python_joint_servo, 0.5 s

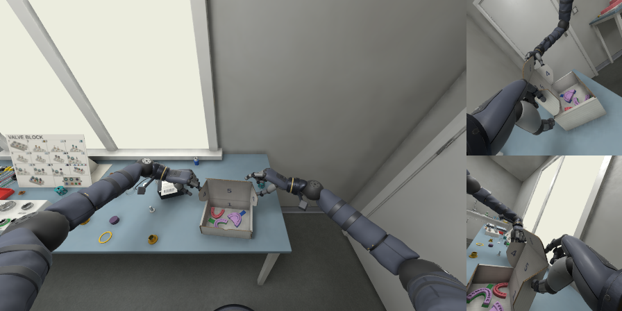R joints 20 45 -32 94 132 -38 -71, 531 -131 210, 20 74 -64, 49 49 72, 44, tips 15 6 124, 15 87 126, 6 43 74, -10 40 66, -21 39 60. L joints 62 35 -77 59 139 -69 -96, 563 115 160, -6 -43 -90, 12 89 -44, 25, tips 15 -19 125, 15 -74 126, 6 -44 74, -10 -40 66, -21 -39 60. Torso joints 799. Base. Camera 135 -9 720, 76 -8 -65, -10 -99 0
right.servo_j([0.341, 0.785, -0.562, 1.640, 2.305, -0.659, -1.240])
right.gripper.move(0.044)
right.move_thumb(0.015, 0.006, 0.124)
right.move_index(0.015, 0.087, 0.126)
right.move_middle(0.006, 0.043, 0.074)
right.move_ring(-0.010, 0.040, 0.066)
right.move_little(-0.021, 0.039, 0.060)
left.servo_j([1.090, 0.604, -1.352, 1.034, 2.418, -1.208, -1.675])
left.gripper.move(0.025)
left.move_thumb(0.015, -0.019, 0.125)
left.move_index(0.015, -0.074, 0.126)
left.move_middle(0.006, -0.044, 0.074)
left.move_ring(-0.010, -0.040, 0.066)
left.move_little(-0.021, -0.039, 0.060)
torso.move(0.799)
base.move(0.000, 0.000, 0.000)

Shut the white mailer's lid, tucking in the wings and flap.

right.servo_j([0.417, 0.848, -0.717, 1.746, 2.179, -0.474, -1.096])
right.gripper.move(0.043)
right.move_thumb(0.016, 0.007, 0.124)
right.move_middle(0.006, 0.043, 0.075)
right.move_ring(-0.010, 0.040, 0.067)
left.servo_j([1.076, 0.621, -1.362, 1.131, 2.405, -1.138, -1.635])
left.move_thumb(0.015, -0.018, 0.124)
left.move_index(0.015, -0.076, 0.126)
